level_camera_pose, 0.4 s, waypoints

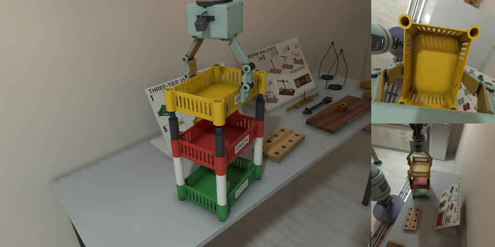R 63 330 768, 0 100 0, -78 0 63, 158. Base. Camera 683, -4 48 88, 100 9 0
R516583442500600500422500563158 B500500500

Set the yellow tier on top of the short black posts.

R516586442500600500422500563149
